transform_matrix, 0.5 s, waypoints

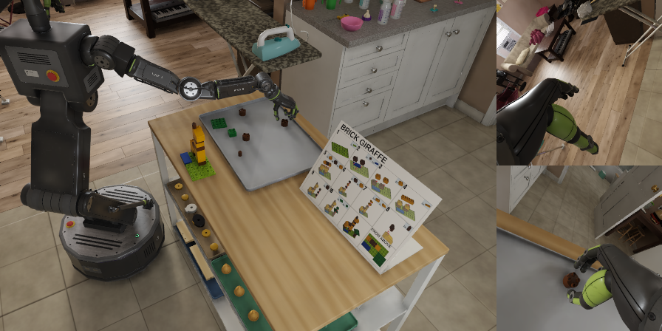R 262 -855 47, -2 0 -100, 41 -91 -1, 42, tips 15 18 124, 24 75 125, 6 75 125, -10 40 66, -21 39 60. L 444 258 335, 0 0 -100, -100 0 0, 96, tips 15 12 123, 21 -106 124, 4 -106 125, -13 -107 122, -28 -104 102. Base. Camera -1135 -978 1070, 71 14 -69, 20 -98 0
right matrix: 0.910 0.415 -0.017 0.262 0.415 -0.910 0.003 -0.855 -0.014 -0.009 -1.000 0.047; gripper: 0.042; thumb: 0.015 0.018 0.124; index: 0.024 0.075 0.125; middle: 0.006 0.075 0.125; ring: -0.010 0.040 0.066; little: -0.021 0.039 0.060
left matrix: 0.000 -1.000 -0.002 0.444 -1.000 0.000 0.000 0.258 0.000 0.002 -1.000 0.335; gripper: 0.096; thumb: 0.015 0.012 0.123; index: 0.021 -0.106 0.124; middle: 0.004 -0.106 0.125; ring: -0.013 -0.107 0.122; little: -0.028 -0.104 0.102
base: 0.000 0.000 0.000

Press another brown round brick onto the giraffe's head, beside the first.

right matrix: 0.910 0.413 -0.013 0.262 0.413 -0.911 -0.002 -0.855 -0.013 -0.004 -1.000 0.025; gripper: 0.012; thumb: 0.015 0.027 0.123; index: 0.023 0.067 0.125; middle: 0.006 0.069 0.124; ring: -0.010 0.040 0.065; little: -0.021 0.040 0.059
left matrix: -0.001 -1.000 -0.001 0.444 -1.000 0.001 -0.001 0.258 0.001 0.001 -1.000 0.335
base: 0.000 0.001 0.000
